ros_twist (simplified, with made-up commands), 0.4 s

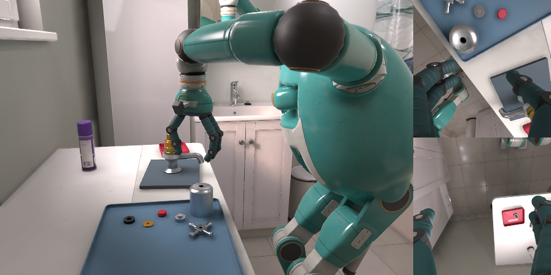R 275 -343 329, 0 0 -100, 0 100 0, 126, tips 0 -75 146, 12 74 147, -12 74 147. L 436 217 136, 0 -1 -100, 86 -51 1, 65, tips 0 42 145, 12 -40 146, -12 -40 147. Base. Camera 469 931 374, -8 -96 -28, -100 9 0

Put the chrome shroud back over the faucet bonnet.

right_twist: {linear: {x: 0.000, y: 0.000, z: 0.000}, angular: {x: 0.00, y: 0.00, z: 0.00}}
right_gripper: {position: 0.126}
right_thumb: {thumb_x: 0.000, thumb_y: 0.000, thumb_z: 0.000}
right_index: {index_x: 0.000, index_y: 0.000, index_z: 0.000}
right_middle: {middle_x: 0.000, middle_y: 0.000, middle_z: 0.000}
left_twist: {linear: {x: -0.028, y: 0.095, z: -0.076}, angular: {x: -0.01, y: 0.00, z: -0.69}}
left_gripper: {position: 0.065}
left_thumb: {thumb_x: 0.000, thumb_y: 0.000, thumb_z: 0.000}
left_index: {index_x: 0.000, index_y: 0.000, index_z: 0.000}
left_middle: {middle_x: 0.000, middle_y: 0.000, middle_z: 0.000}
cmd_vel: {linear: {x: 0.000, y: 0.000}, angular: {z: 0.000}}
